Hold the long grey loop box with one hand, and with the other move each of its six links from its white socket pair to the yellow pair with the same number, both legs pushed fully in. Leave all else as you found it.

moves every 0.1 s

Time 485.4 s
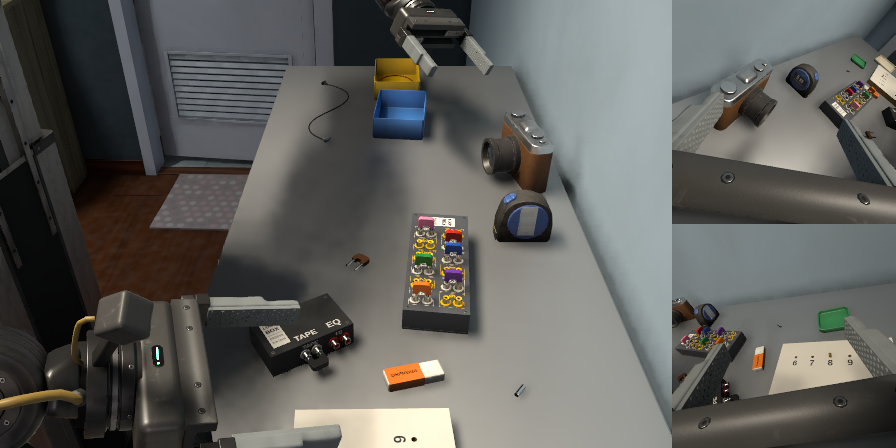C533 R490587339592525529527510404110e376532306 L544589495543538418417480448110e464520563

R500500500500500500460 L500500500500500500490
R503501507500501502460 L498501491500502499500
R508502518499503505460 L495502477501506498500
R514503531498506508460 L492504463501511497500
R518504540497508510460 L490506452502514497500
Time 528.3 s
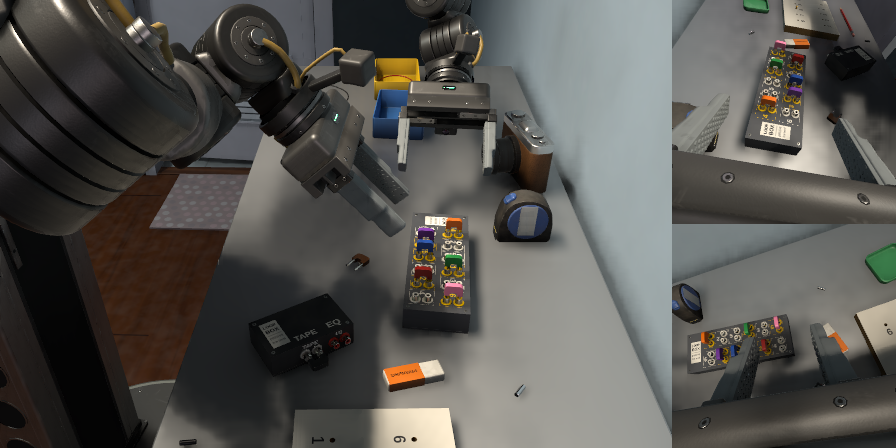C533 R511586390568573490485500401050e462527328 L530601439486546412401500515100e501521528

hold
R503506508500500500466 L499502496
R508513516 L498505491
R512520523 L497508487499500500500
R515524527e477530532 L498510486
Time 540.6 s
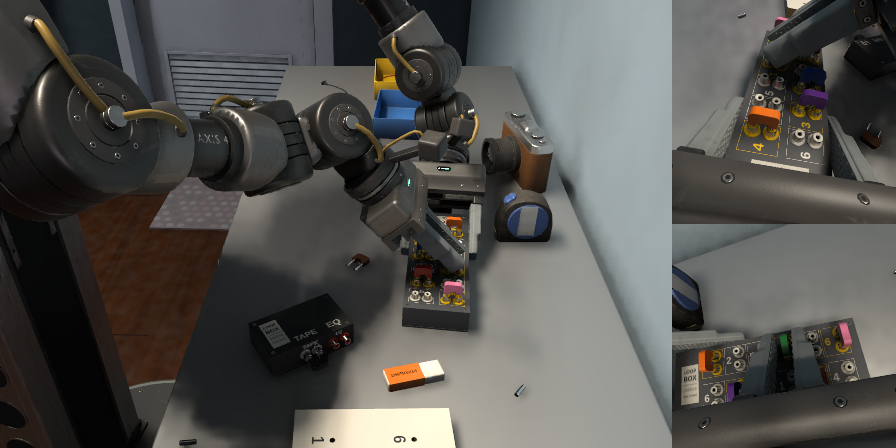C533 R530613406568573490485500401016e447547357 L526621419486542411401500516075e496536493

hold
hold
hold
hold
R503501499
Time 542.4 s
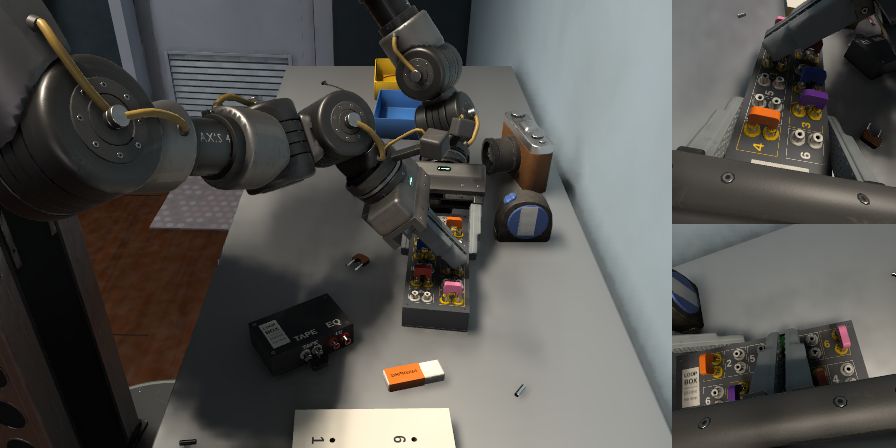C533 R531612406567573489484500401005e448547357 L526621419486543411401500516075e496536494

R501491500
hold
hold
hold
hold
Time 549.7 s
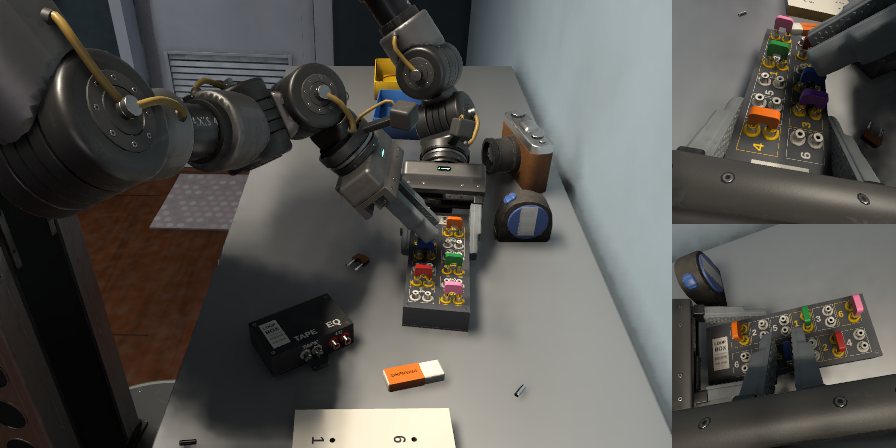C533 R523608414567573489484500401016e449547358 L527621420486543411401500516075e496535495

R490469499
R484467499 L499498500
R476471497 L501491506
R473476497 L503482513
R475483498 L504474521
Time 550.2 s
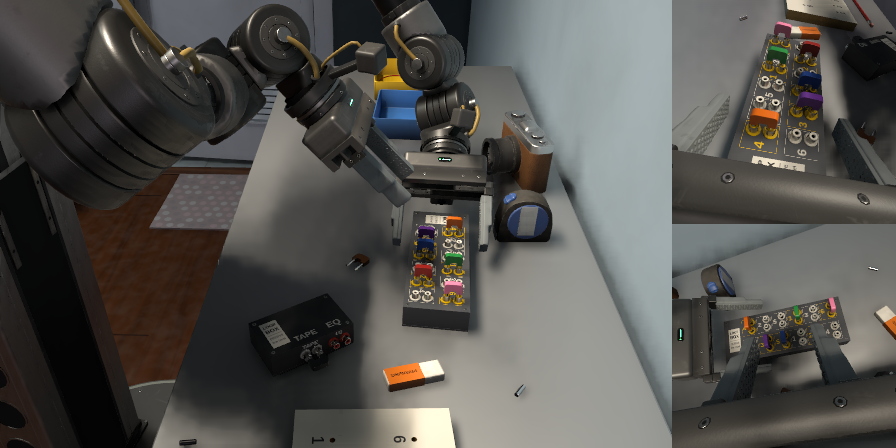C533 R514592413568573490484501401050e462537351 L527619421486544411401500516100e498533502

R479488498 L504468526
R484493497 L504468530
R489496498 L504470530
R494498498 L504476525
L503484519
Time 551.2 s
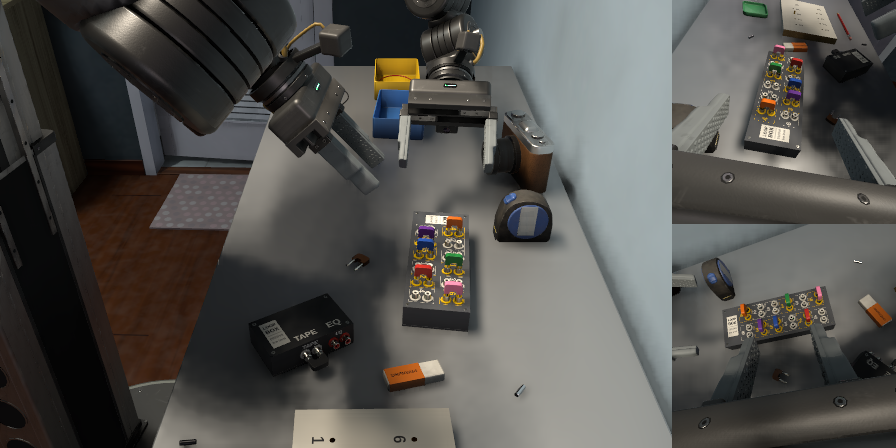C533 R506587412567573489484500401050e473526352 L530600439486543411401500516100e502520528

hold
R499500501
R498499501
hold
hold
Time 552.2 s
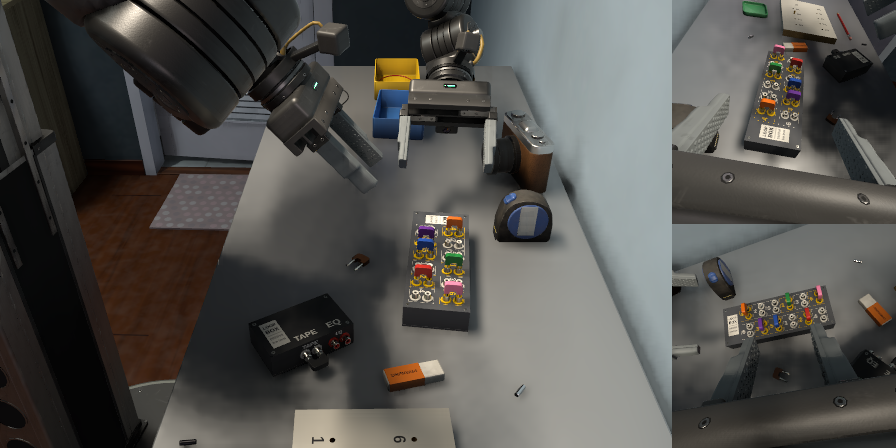C533 R505587412567573489484500401050e474525353 L530600439486543411401500516100e501521528

hold
hold
hold
hold
hold
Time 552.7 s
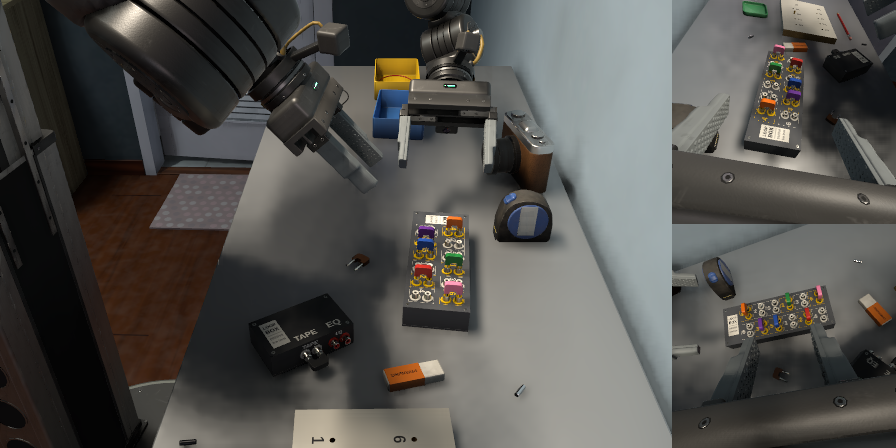C533 R505587412567573489484500401050e474525353 L530600439486543411401500516100e501521528

done
